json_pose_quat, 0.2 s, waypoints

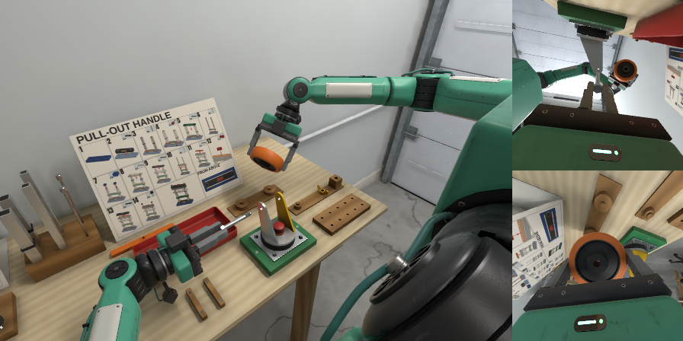R 620 -54 151, -5 57 -82, -88 -41 -24, 99. L 498 196 126, -4 -100 1, 100 -4 0, 16. Base. Camera 103 403 598, 64 -51 -58, -64 -77 -2
{"right": {"position": [0.620, -0.054, 0.151], "rotation": [0.246, -0.821, 0.484, 0.174], "gripper": 0.099}, "left": {"position": [0.498, 0.196, 0.126], "rotation": [0.493, 0.506, 0.488, -0.512], "gripper": 0.016}, "base": [0.000, 0.000, 0.000]}

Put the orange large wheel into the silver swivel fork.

{"right": {"position": [0.589, -0.031, 0.166], "rotation": [0.286, -0.773, 0.517, 0.229], "gripper": 0.089}, "left": {"rotation": [0.493, 0.506, 0.487, -0.513], "gripper": 0.000}}
